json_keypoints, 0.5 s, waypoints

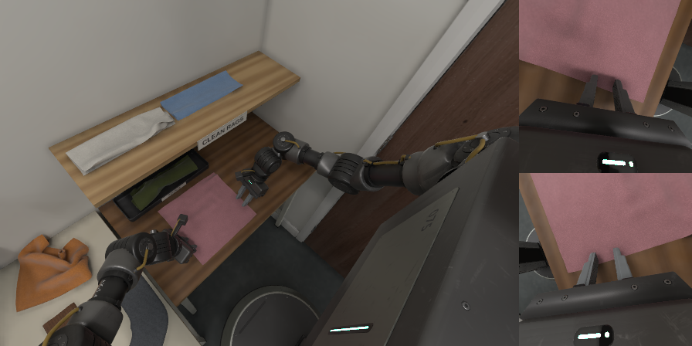R 499 -190 17, 6 46 -89, 99 -15 0, 29. L 503 60 17, 5 -44 -90, -99 -11 0, 29. Camera 224 172 868, 30 -49 -82, -73 -67 13
{"right": {"points": [491.2, -244.4, 123.3, 474.8, -186.3, 16.9, 523.1, -193.4, 16.7]}, "left": {"points": [496.9, 113.0, 124.4, 478.6, 57.8, 16.6, 527.0, 63.0, 16.8]}}

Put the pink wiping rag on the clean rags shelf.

{"right": {"points": [490.6, -245.0, 120.2, 475.6, -187.1, 13.7, 520.9, -193.7, 13.6]}, "left": {"points": [497.0, 113.1, 121.3, 480.8, 58.1, 13.6, 525.0, 62.9, 13.7]}}
